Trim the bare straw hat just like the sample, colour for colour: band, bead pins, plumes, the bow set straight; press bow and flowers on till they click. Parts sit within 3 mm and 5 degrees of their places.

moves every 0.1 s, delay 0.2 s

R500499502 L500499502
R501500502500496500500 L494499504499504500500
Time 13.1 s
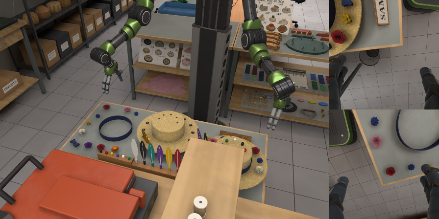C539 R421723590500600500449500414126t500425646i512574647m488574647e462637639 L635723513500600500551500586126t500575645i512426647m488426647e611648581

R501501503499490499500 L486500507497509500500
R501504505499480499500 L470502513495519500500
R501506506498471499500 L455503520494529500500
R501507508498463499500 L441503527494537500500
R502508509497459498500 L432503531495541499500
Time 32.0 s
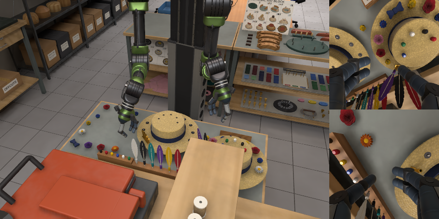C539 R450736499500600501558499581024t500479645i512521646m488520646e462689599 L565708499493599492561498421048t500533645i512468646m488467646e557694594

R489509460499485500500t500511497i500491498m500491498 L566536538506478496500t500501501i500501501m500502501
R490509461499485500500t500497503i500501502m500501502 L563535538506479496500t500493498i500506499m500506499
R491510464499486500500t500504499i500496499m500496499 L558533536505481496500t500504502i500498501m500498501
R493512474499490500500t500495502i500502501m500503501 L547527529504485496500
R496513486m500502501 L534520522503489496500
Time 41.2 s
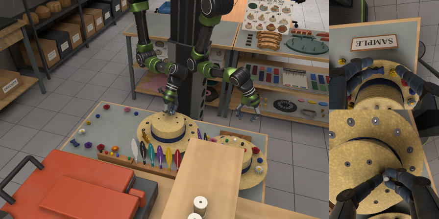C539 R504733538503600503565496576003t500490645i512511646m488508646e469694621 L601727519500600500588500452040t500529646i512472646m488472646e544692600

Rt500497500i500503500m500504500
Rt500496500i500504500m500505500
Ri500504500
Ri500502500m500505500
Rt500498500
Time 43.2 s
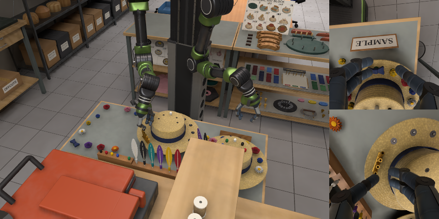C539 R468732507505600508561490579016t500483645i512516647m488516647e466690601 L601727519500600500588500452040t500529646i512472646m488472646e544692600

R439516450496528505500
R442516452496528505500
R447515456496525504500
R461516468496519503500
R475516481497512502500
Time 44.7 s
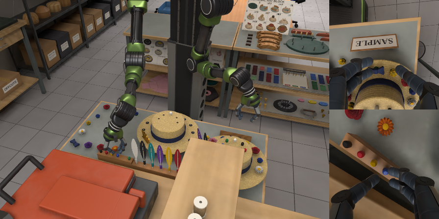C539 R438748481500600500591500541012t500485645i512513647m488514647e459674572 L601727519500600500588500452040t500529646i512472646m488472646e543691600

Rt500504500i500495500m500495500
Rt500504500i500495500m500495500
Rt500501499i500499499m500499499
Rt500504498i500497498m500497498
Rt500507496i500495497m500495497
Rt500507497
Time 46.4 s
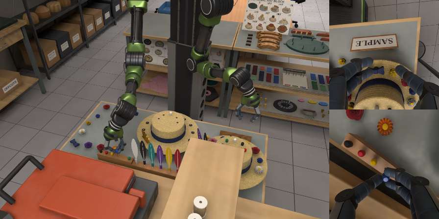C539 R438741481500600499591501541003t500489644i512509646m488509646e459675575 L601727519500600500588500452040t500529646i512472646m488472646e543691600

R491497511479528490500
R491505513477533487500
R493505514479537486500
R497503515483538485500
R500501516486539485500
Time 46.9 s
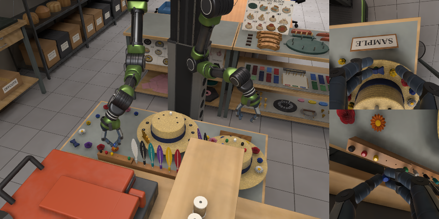C539 R435736483507596474599496510002t500489644i512509646m488509646e457684587 L601727519500600500588500452040t500529646i512472646m488472646e543691600

R503499516489540484500
R505497517492540483500
R507495517494540482500
R508493517495540481500
R509493517495539481500
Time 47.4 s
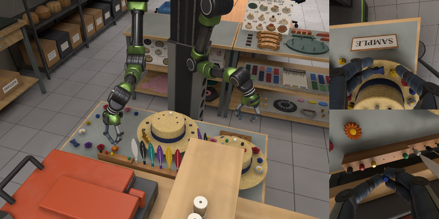C539 R436736489506588453586471458002t500489644i512509646m488509646e457687594 L601727519500600500588500452040t500529646i512472646m488472646e543691600

R509493518496539480500
R509493518496539480500
R509492517495538479500
R510492517494538479500
R510492518494537478500
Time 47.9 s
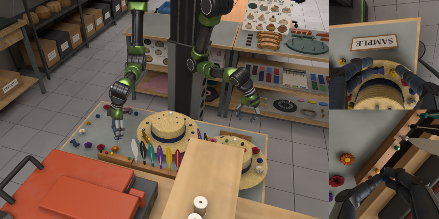C539 R439733496501583445540449424002t500489644i512509646m488509646e457689599 L601727519500600500588500452040t500529646i512472646m488472646e543691600

R510492518493537477500
R510492518493536477500
R510492518492536476500
R510492518492536476500
R510492518491535475500
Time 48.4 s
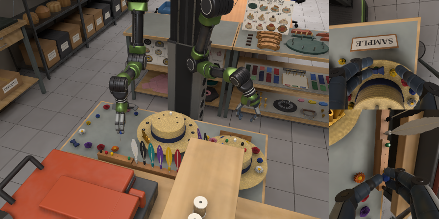C539 R443730502495578438480438424002t500489644i512509646m488509646e458692608 L601727519500600500588500452040t500529646i512472646m488472646e544691600

R513491518492535474500
R516491519494535474500
R521489521497535473500
R527489522501534473500
R535487524506534474500
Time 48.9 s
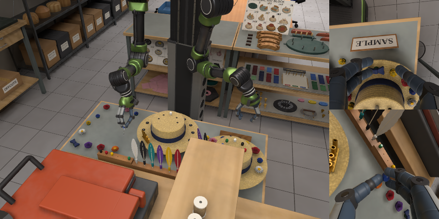C539 R448727509489574434427449455002t500489644i512509646m488509646e460695622 L601727519500600500588500452040t500529646i512472646m488472646e544692600

R543485525513533476500
R552484526520531479500
R558483526527527482500
R562483525532524485500
R563484525535522487500
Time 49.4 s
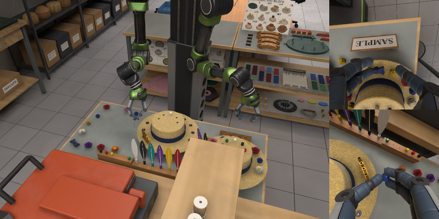C539 R465722519488587452402482492002t500489644i512509646m488509646e461695626 L601727519500600500588500452040t500529646i512472646m488472646e544692600

R556487522533519491500
R543493517526514494500
R527499511517509497500
R513503507
R505504504503502499500
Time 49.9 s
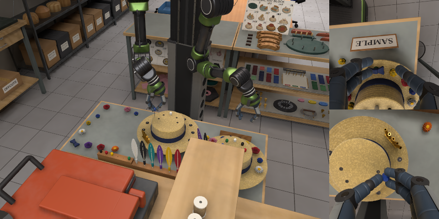C539 R487717529494600496401495516002t500489644i512509646m488509646e464693613 L601727519500600500588500452040t500529646i512472646m488472646e544692600

R501504502
hold
hold
hold
hold
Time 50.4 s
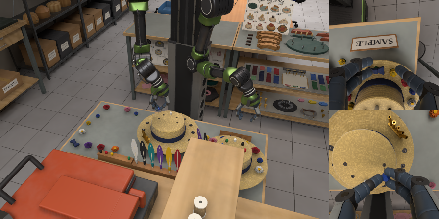C539 R490718530495600501402495518002t500489644i512509646m488509646e465693612 L601727519500600500588500452040t500529646i512472646m488472646e544692600

R500501502t500505499i500494498
R500504502
R499506502499500500500
R499507502
R499507502
R500507501
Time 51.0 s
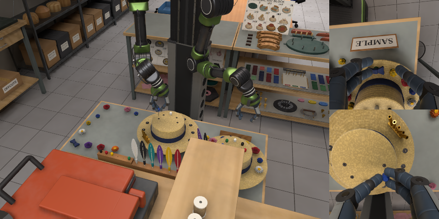C539 R489720530495600501402495518002t500489645i512509646m488509646e464694613 L601727519500600500588500452040t500529646i512472646m488472646e544692600

R500507501
R500506501
R500506502
R500507502
R500499501
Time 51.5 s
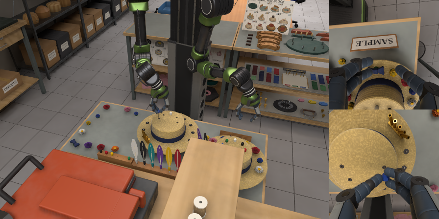C539 R489723530495600500402495518002t500489645i512508646m488509646e464694614 L601727519500600500588500452040t500529646i512472646m488472646e544691600

hold
R500497501t500506497m500496499
hold
hold
hold
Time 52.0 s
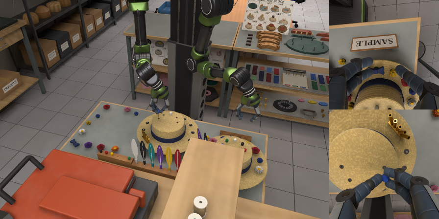C539 R489723530495600500402495518002t500489645i512508646m488508646e464694614 L601727519500600500588500452040t500529646i512472646m488472646e544692600

R500495502
R500491502
R500487501
R500487501
R500490501
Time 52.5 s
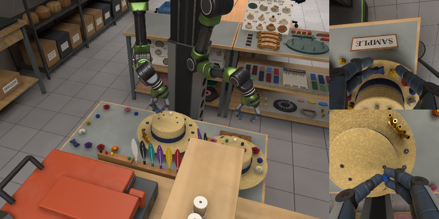C539 R489721530495600500402495518002t500489645i512508646m488508646e464694614 L601727519500600500588500452040t500529646i512472646m488472646e544692600

hold
hold
hold
hold
R500501501
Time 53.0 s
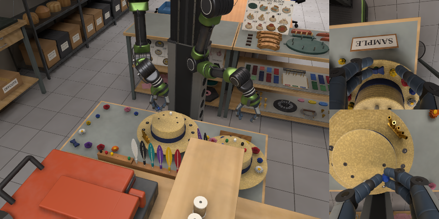C539 R489718530495600500402495518002t500489645i512508646m488508646e464693613 L601727519500600500588500452040t500529646i512472646m488472646e544692600

R500503501
R500505501
R500506501
R500507501
R500507501
R500507502
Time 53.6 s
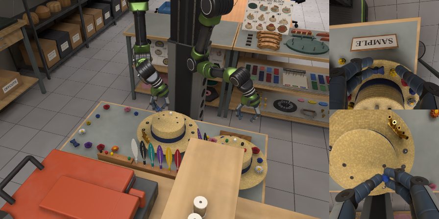C539 R489720530495600500402495518002t500489645i512508646m488508646e464694614 L601727519500600500588500452040t500529646i512472646m488472646e544692600

R500507502
R500507502
R500507501
R500507501
R500507501
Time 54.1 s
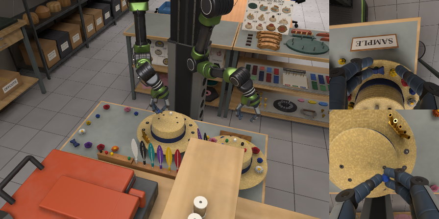C539 R489724530495600500402495518002t500489645i512508646m488508646e464694615 L601727519500600500588500452040t500529646i512472646m488472646e544692600

R500507501
R500507501
R500507501
R500507501
R500507501
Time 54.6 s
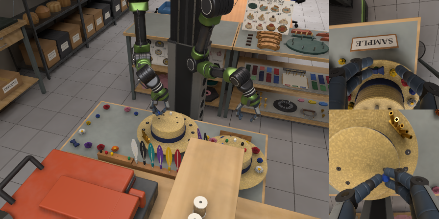C539 R489727530495600500402495518002t500489645i512508646m488508646e464694615 L601727519500600500588500452040t500529646i512472646m488472646e544692600

R500507502
R500507502
R500506501
R500506501
R500507501
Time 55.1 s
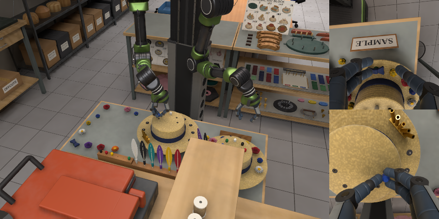C539 R489730530495600500402495518002t500489645i512508646m488508646e464694616 L601727519500600500588500452040t500529646i512472646m488472646e544692600

R500507501
R500507501
hold
hold
hold
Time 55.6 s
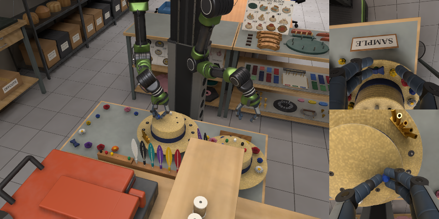C539 R489733530495600500402495518002t500489645i512508646m488508646e464694617 L601727519500600500588500452040t500529646i512472646m488472646e544692600

hold
Rt500505498i500497498m500497499
Rt500500499i500501500m500502500
Rt500495500i500506500m500507500
Rt500494501i500507501m500508501
Rt500494501i500507500m500508501
Rt500497501m500504501
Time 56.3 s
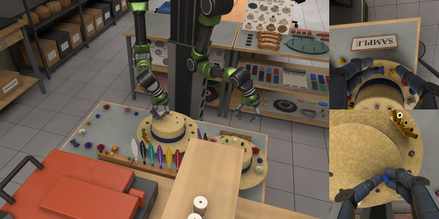C539 R490733530495600500402495518008t500487644i512511646m488511646e464694617 L601727519500600500588500452040t500529646i512472646m488472646e544692600

R500493501i500502500m500501500
R499484501
R492479493500501502500
R481483481501502504500
R466490466500510503500
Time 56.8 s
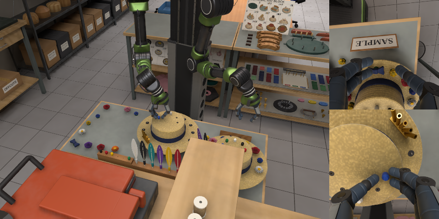C539 R489730530495600500402495518017t500483646i512517646m488516647e464694616 L601727519500600500588500452040t500529646i512472646m488472646e544692600

R453496454498521500500
R443498447496532497500
R439497445495538495500
R438497444494541494500
R438497444495542492500
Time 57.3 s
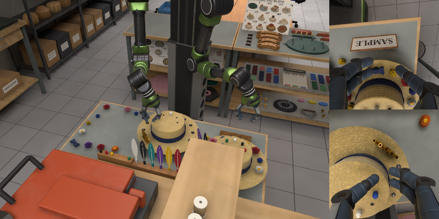C539 R473727514495600500409495542017t500483646i512517647m488516647e461691604 L601727519500600500588500452040t500529646i512472646m488472646e544692600

R444503441498540491500
R451511437502537490500
R470522440506527489500
R492531449509514490500
R509536461509503490500
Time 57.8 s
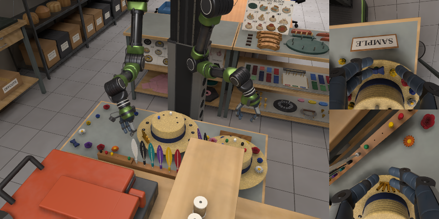C539 R451729489506600499445504584017t500483646i512517647m488516647e453683586 L601727519500600500588500452040t500529646i512472646m488472646e543691600

R514534476507499493500
R511529487504498495500
R507518496
R503509499
hold
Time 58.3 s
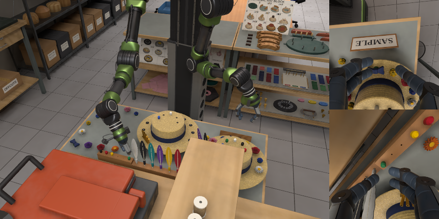C539 R452742475518598510451500587017t500483646i512517647m488516647e450669568 L601727519500600500588500452040t500529646i512472646m488472646e543691601

hold
hold
R500508502500500501500
R500516503501500501500t500505500i500496500m500496500
R501523503i500495500m500495500
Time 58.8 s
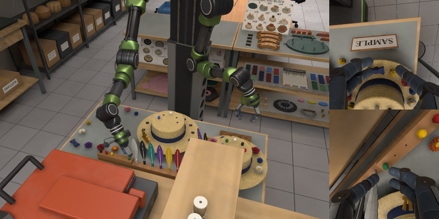C539 R453744475518598510451501587017t500483646i512517647m488516647e450669568 L601727519500600500588500452040t500529646i512472646m488472646e543691601

R500522502t500506500i500495500m500495500
R500516502t500506500i500495500m500495500
Rt500506500i500495500m500495500
Rt500501500i500495500m500495500
Rt500502499i500499499m500499499
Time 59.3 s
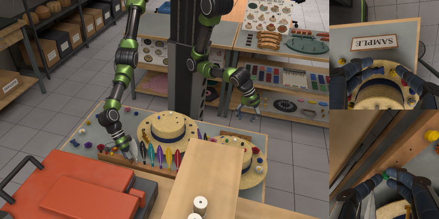C539 R453752475518598511451500587004t500490646i512511647m488510647e449664564 L601727519500600500588500452040t500529646i512472646m488472646e543691600

Rt500505497i500497498m500497498
R500501502t500509496i500495497m500495497
Rt500509496i500494498m500494498
hold
hold
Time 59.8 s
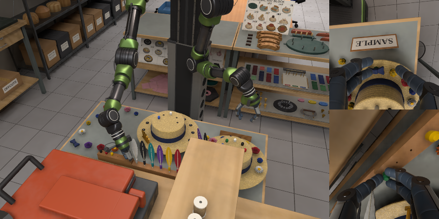C539 R453752475518598511451500587002t500491645i512510646m488509646e449664564 L601727519500600500588500452040t500529646i512472646m488472646e543691601

R500491502
R500481502
R500470501t500507498i500495498m500495498
R500463502t500505498m500496498
R500459504499500499500t500506498
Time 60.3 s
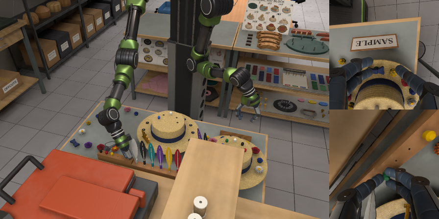C539 R453747475518598511451500587002t500491645i512510647m488509647e450667567 L601727519500600500588500452040t500529646i512472646m488472646e543692600

R498459510499500497500
R491466527497501491500t500507497m500495498
R486472546495501486500
R495476563495499487500t500507497i500494497m500495498
R511473571495497493500
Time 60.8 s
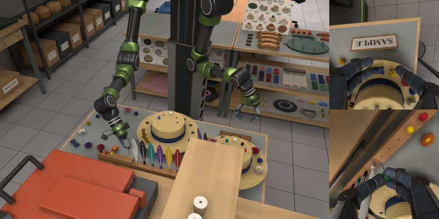C539 R451733482525597507452506587000t500492645i512509647m488509646e449677578 L601727519500600500588500452040t500529646i512472646m488472646e543691600

R532470569498494502500
R547469564500492508500i500494498
R557469558502491512500
R561471556503491514500
R563475555504492513500
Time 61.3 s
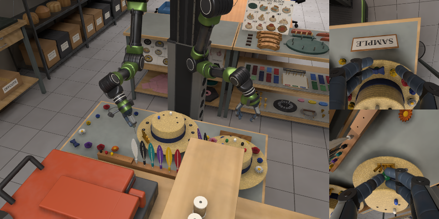C539 R463721508523597505445509583000t500492645i512509646m488509646e456690602 L601727519500600500588500452040t500529646i512472646m488472646e543691601

R563481555504493511500
R561491554504495506500
R557500550504496502500
R545507539
R531510527503499499500
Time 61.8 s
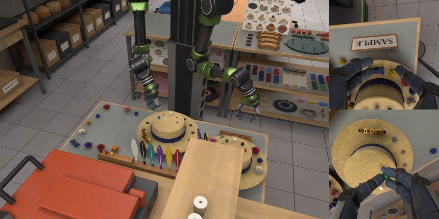C539 R487714530508599511437497578000t500492645i512509647m488509646e464694616 L601727519500600500588500452040t500529646i512472646m488472646e544692600

R516510515t500505498i500495498m500496499
R507508507t500504499m500497499
R502506502
R500504501
hold
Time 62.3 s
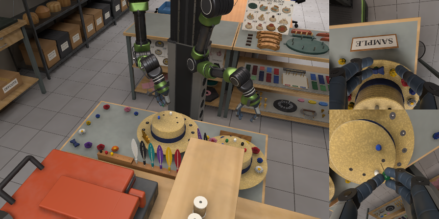C539 R495718537509599513437495577000t500492645i512509647m488509646e464695622 L601727519500600500588500452040t500529646i512472646m488472646e544692600

hold
hold
R500500501
R500502503
R500503504
R500504506
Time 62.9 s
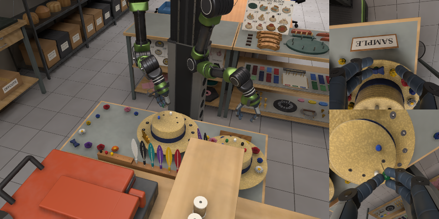C539 R495719537509599513437495577000t500492645i512509647m488509646e464695622 L601727519500600500588500452040t500529646i512472646m488472646e544692600

R499505506
R499506505501500500500
R500507503
R500507502
R500507501
